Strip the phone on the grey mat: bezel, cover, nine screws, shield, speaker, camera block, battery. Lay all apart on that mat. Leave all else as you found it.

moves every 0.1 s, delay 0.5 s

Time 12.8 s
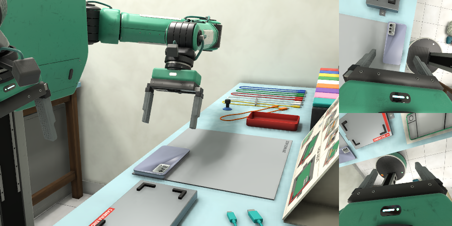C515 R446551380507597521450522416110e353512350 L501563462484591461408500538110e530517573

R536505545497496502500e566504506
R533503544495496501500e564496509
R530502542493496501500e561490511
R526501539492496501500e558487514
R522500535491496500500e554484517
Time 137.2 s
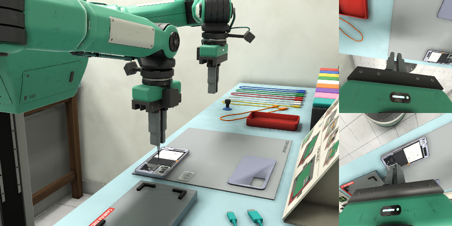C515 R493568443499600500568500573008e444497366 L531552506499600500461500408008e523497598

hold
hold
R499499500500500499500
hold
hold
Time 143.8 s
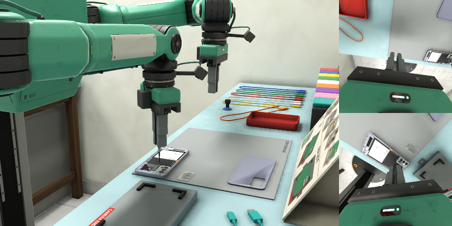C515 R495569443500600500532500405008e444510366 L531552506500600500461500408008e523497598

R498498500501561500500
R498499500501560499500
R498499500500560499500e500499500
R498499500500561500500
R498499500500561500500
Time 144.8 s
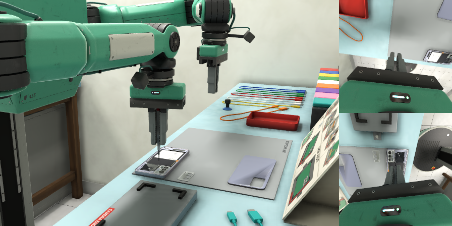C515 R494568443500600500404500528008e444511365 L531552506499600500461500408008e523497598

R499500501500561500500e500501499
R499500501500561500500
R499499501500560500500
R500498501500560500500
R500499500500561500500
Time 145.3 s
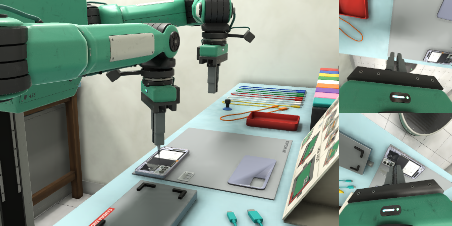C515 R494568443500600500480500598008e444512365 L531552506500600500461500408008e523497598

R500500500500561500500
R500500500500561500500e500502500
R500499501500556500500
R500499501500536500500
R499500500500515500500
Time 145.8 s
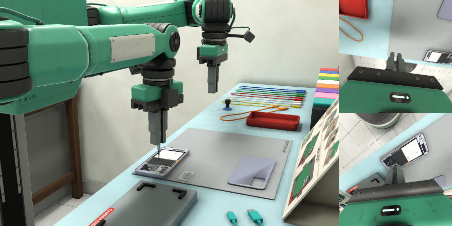C515 R494568444499600500577500564008e444512366 L531552506499600500461500408008e523498598

hold
hold
hold
hold
hold
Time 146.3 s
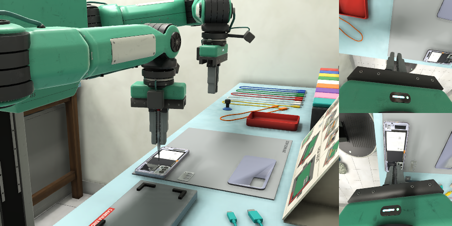C515 R494568444500600500598501483008e444513366 L531552506499600500461500408008e523497598

R499502500
R499505500
R499506500
R499505500
R498505500
R498506500500496499500
R498506500500476500500
R498506500500454501500e500498499
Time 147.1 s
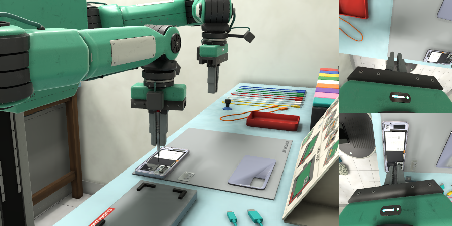C515 R494569444499600500598501482008e444514366 L531552506499600500461500408008e523497598

R498506499500442501500
R498506499500439500500
R498506499500438500500
R498506499500439500500
R498506499500439500500e499498499
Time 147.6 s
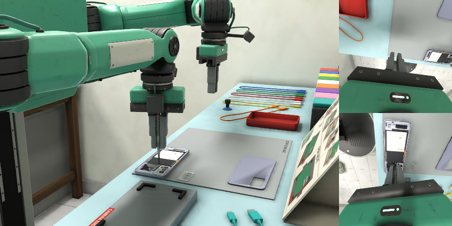C515 R494571444501600500600499495008e444515366 L530552506500600500461500408008e523497598

R498506499500439500500
R499506499500438500500
R499506499500438500500
R499506499500439500500
R499506499500439500500e499499499
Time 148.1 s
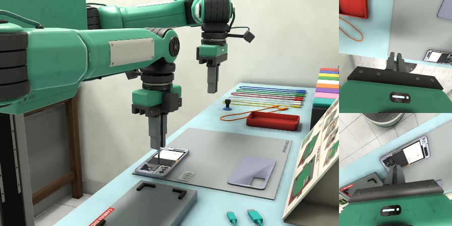C515 R494571443500600500562500578008e444513366 L531552506500600500461500408008e523498598

R499506499500439500500
R500506500500438500500
R500506500500438501500
R500506500500439501500
R499506500500439500500
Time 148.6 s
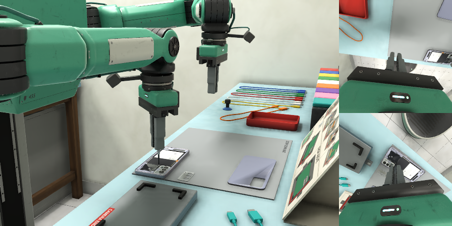C515 R494571443500600499450500587008e444512365 L531552506500600500461500408008e523498598

R499506500500439500500e500500500
R499506501500438501500e501498500
R499506501500438501500
R499506501500439501500
R499506501500439501500
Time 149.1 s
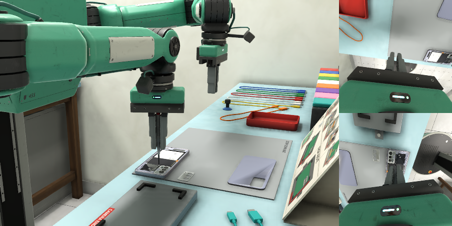C515 R494571442500600499400500496008e444510365 L531552506500600500461500408008e523497598

R498506501500439501500
R498506501500438500500e501501501
R498506501500438500500e501500501
R498506501500443501500e501502500
R498506500500463501500e501503501
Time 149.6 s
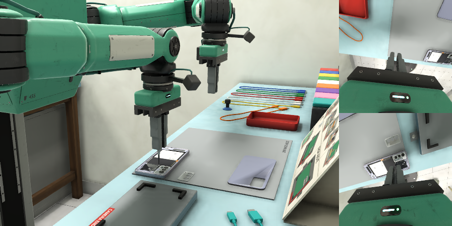C515 R494571443501600500457500410008e444509365 L531552506500600500461500408008e523498598

hold
R498506500500497500500
hold
R498505500
R499500500
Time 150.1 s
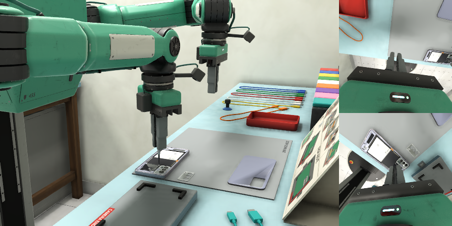C515 R494571443501600500558500419008e444508366 L531552506500600500461500408008e523497598

R499496500500504501500
R499495500500524500500
R499495500500546500500
R499497499500557500500
R499498499500560500500e500498500
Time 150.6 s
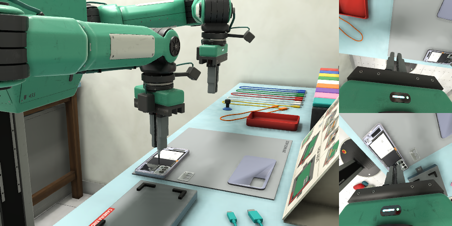C515 R494571443501600500568500427008e444508366 L531552506500600500461500408008e523497598

R499498499500560500500
R499498500501560500500
R498498500501561500500
R498499499500561500500
R498499499500561500500e500500500
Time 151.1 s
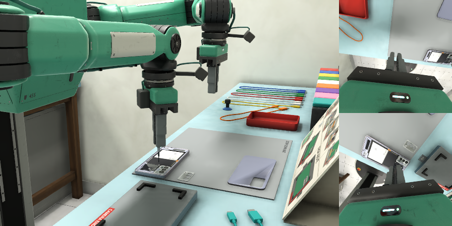C515 R494569443500600500521500402008e444508366 L531552506500600500461500408008e523497598

R499499500500560500500
R498498500500560499500
R498499500500561499500e499500499
R498499500500561500500
R499499501500561500500
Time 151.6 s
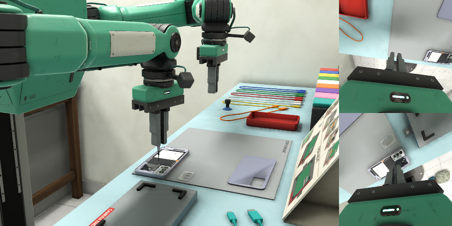C515 R494569443500600500423500436008e444508365 L531552506499600500461500408008e523498598

R499499501500560500500e502500502
R499499501500560500500
R498499501500561500500
R498499501500561500500
R499500501500560500500e500501499
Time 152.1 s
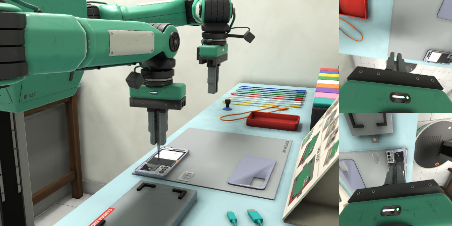C515 R494568443500600500404500528008e444507365 L531552506499600500461500408008e523497598

R500500501500560500500
R500499501500561499500
R499500501500561499500e500499500
R499499500500561500500
R500499500500561500500
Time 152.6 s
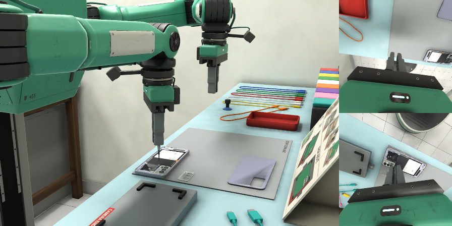C515 R494568443499600500490500600008e444508366 L531552506499600500461500408008e523497598

R500499500500561500500
R500499500501556500500e501500501 Le500501499
R500499500501536500500
R499499500500514500500
hold
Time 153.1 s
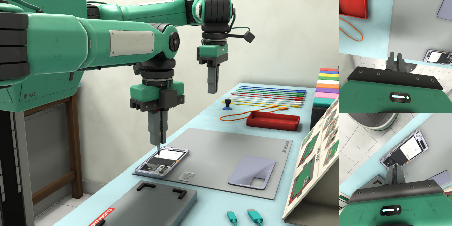C515 R494568443500600500584500555008e444507366 L531552506499600500461500408008e523497598

R499500500500500500500
hold
R499499500
hold
hold
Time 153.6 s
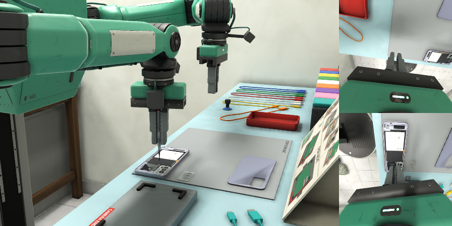C515 R494568443500600500598500482008e444507366 L531552506499600500461500408008e523497598

hold
R499502500
R498505501
R498506501
R499505500
R499505499
R499506499500497500500
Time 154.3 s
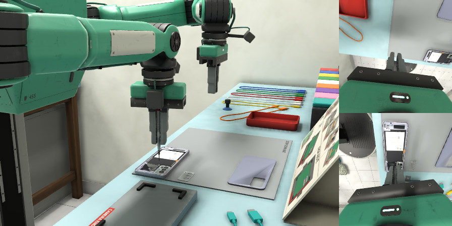C515 R494568443500600500598500482008e444507366 L531552506499600500461500408008e523497598

R498506499500476500500
R498506499499454500500
R498506499499442500500
R498506499500439500500e500500501
R498506499500439500500
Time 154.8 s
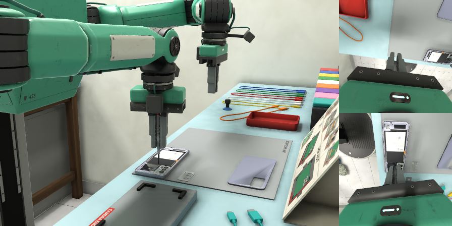C515 R494571444500600500598500483008e444509366 L531552506500600500461500408008e523497598

R499506499500439500500
R499506499500439500500
R499506499500438500500
R499506500500438500500e500501500
R499506500501439500500
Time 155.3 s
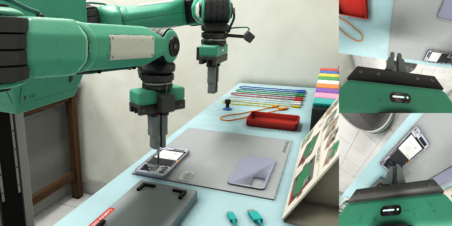C515 R493571443500600500578500563008e444509366 L531552506500600500461500408008e523497598

R499506500501439500500
R499506500501438500500e498502498
R499506500501438500500e499501499
R499506501501439501500e500503500
R499506501500439501500e502503502
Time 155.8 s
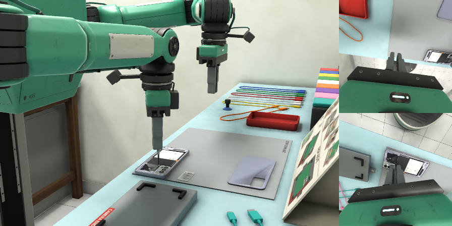C515 R493571443500600499481501598008e444508366 L531552506500600500461500408008e523497598

R499506501500438501500e502503502
R499506501501438501500e501503501
R499506501501439501500
R498506501500439501500
R498506502500438501500
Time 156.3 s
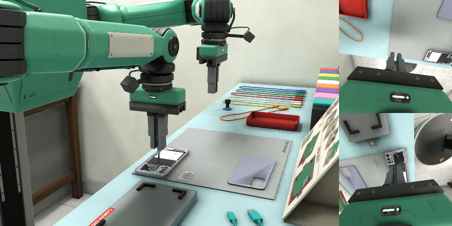C515 R494571442500600499404501529008e444507365 L531553506500600500461500408008e523497598

R498506501500438501500
R498506501500439501500e502502502
R498506501500439501500e502500502
R498506501499438501500e502501501
R497506501499438501500e502503501 Le501504498
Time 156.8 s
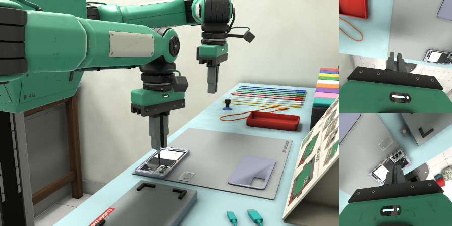C515 R494571443501600499423501436008e444506365 L531552506500600500461500408008e523497598

R497506500500443501500e501502501
R498506500500463501500e502504502
hold
hold
R498506499500499500500
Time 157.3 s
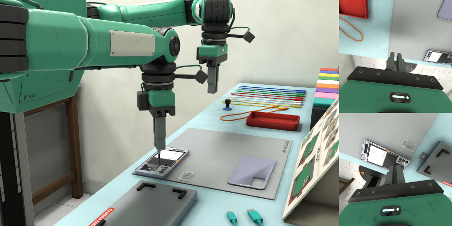C515 R495570443501600500531500405008e444506366 L531552506500600500461500408008e523497598

hold
hold
R498501500
R499496500500504500500
R499495500500523500500
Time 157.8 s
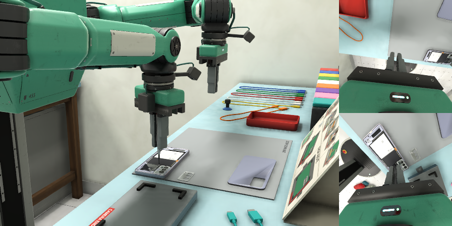C515 R494571443500600500568500427008e444505366 L531552506500600500461500408008e523498598

R499495500500545500500
R498497500500556500500
R499498499500559500500e501498501
R499498499501559500500
R499498499501559500500
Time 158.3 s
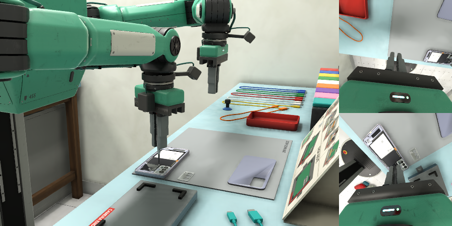C515 R495570443500600500565500424008e444505366 L531553506499600500461500408008e523498598

R498499499501559500500e500498501
R499498499500559500500
R499498500500558500500
R499498500500559500500
R498499500500559500500
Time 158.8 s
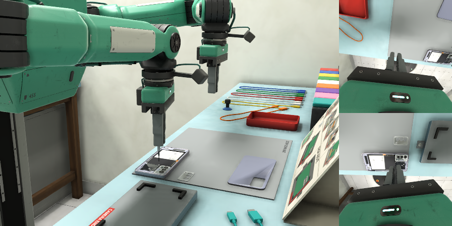C515 R494569443500600500471500404008e444504366 L531552506499600500461500408008e523497598

R498499500500559500500
R498499500500559500500e501499501
R498499500500559499500
R498499501500559499500
R498500501501555500500
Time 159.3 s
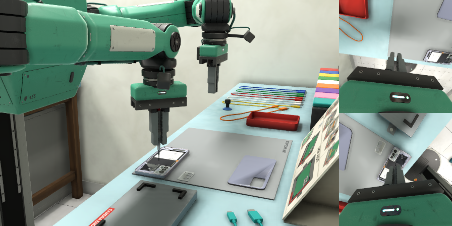C515 R494568443500600500402500479008e444504366 L531552506499600500461500408008e523498598

R499500500501535500500e500499500
R499500500500514500500
hold
hold
hold
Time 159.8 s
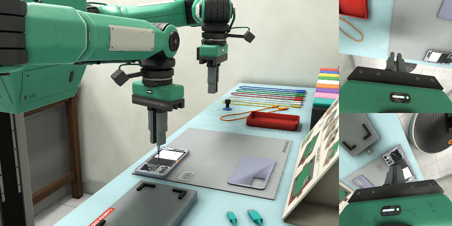C515 R494568443500600500433500574008e444504366 L531552506499600500461500408008e523498598

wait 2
R499501499
R499504499
R499506499
R499505500
R499505500
R499505499500496500500
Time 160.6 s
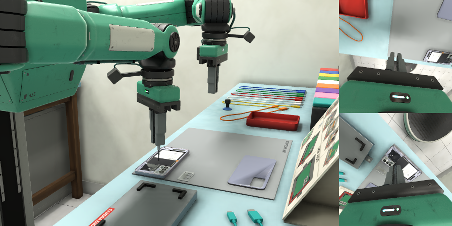C515 R494568443500600500450500587008e444503366 L531552506499600500461500408008e523497598

R499505499500476500500
R499505499500454500500
R499504499500441500500
R500504499500439500500e500501500
R500503499500438500500e500499500
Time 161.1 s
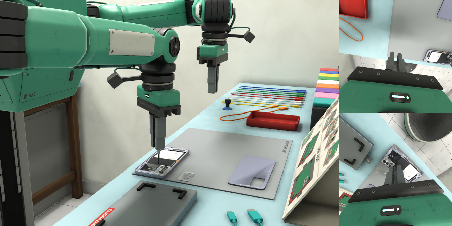C515 R494570443500600500450500587008e444504366 L531552506500600500461500408008e523497598

R500503500499438500500
R499503500499438500500
R499503500499438500500
R499503500500438500500
R499503500500438500500e501501501
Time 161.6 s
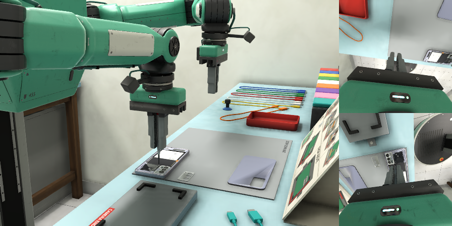C515 R494570442500600500404500529008e444505365 L531552506500600500461500408008e523497598

R499503500499438501500
R499502500499440500500
R499499501499449500500
R499496501500461500500
R499495501500478500500
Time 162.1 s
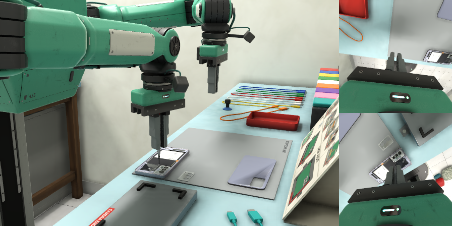C515 R494570443501600500431500428008e444505365 L531552506500600500461500408008e523498598

R499496500500492500500
hold
hold
R499499500500524500500e501498501
R499499499500548500500
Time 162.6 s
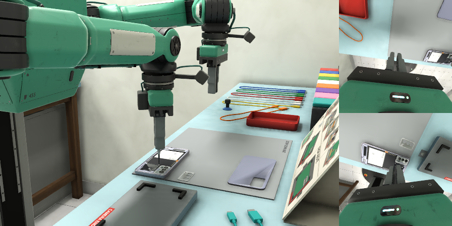C515 R495570443500600500518500402008e444505366 L531553506499600500461500408008e523497598

R499498499500559500500
R500497499500559500500e500496500
R500497499501559500500
R500497499501560500500
R500498499500560500500
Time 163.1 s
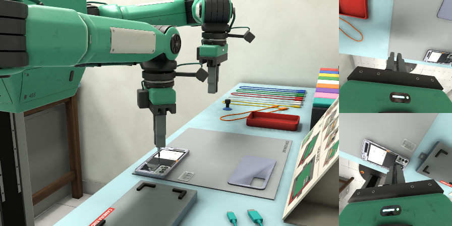C515 R495569443500600500513500401008e444504366 L531552506499600500461500408008e523497598

R500499499500560500500
R500499499500560500500e501498501
R500499499500560500500
R500499500500560499500
R499500501500560499500e501499501
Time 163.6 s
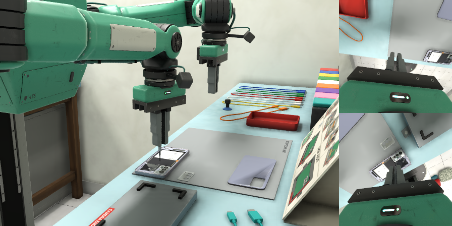C515 R495568442500600500420500440008e444503366 L531552506499600500461500408008e523498598

R499500501500560500500
R499499501500560500500
R498499501500560500500
R498499501500559500500e501498501
R499500501501560500500
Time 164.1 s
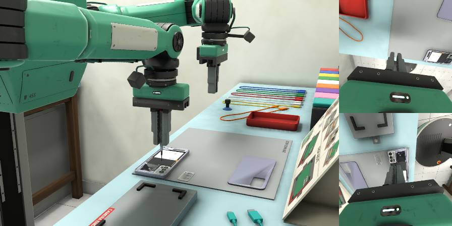C515 R495568442500600500409500542008e444502366 L531552506500600500461500408008e523497598

R500499501500560500500
R500499500500560500500
R499499501500560500500e502497502
R499499501500560500500
R500499500500560500500
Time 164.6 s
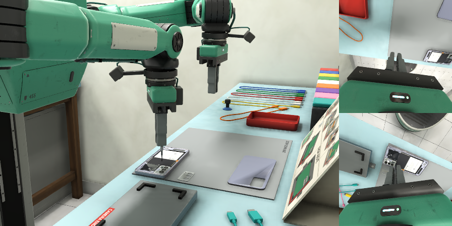C515 R495568442500600500483500599008e444502366 L531552506499600500461500408008e523498598

R500500500500560500500
R500499500500556500500e501498501
R499499500500536500500
hold
R499499500500502500500
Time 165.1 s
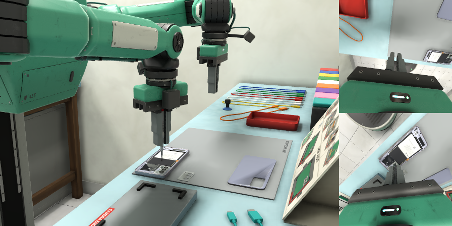C515 R495568443500600500585500553008e444500366 L531552506500600500461500408008e523497598

hold
hold
hold
hold
Re501508500
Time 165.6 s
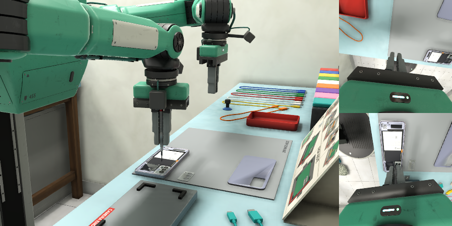C515 R496568443500600500598500481008e445500367 L531552506499600500461500408008e523498598

Re500520498
R499500500500501500500e500530498
Re499534499 Le501503498
Re500535501
Re499534501
R498500500
Re500511501
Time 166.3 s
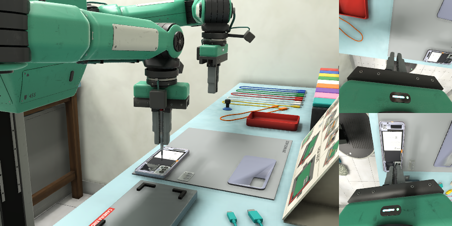C515 R496568443500600500598500481008e445503366 L531552506500600500461500408008e523497598

hold
hold
R500500500
R500503500
R500506501
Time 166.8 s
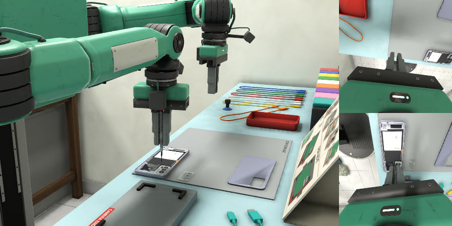C515 R496568443500600500598500480008e444519366 L531552506499600500461500408008e524498598

R500506501
R499506500
R498510499
R497517498
R497518498
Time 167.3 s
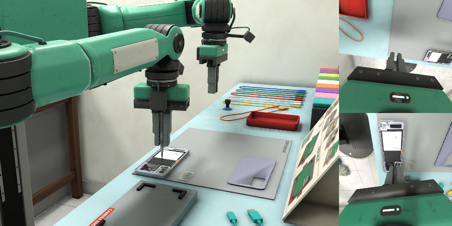C515 R496569443500600500598500480008e444520366 L531552506500600500461500408008e524498598

R497518498500496501500
R497518498500476502500
R497518498500454502500
R497518498499441501500
R497518498499439501500e499501499
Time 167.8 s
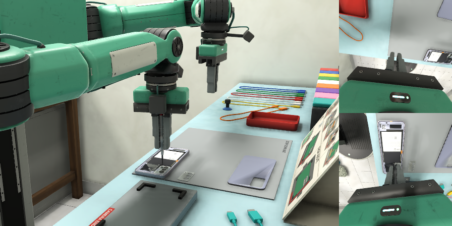C515 R496571443501600500598499480008e444521366 L530552506500600500461500408008e524498598

R497518497499438501500e499500499
R497518497499438501500e499502499 Le500497500
R498518497499438500500e499504500
R498518497499439500500e499503500
R499516497499439501500e499502499
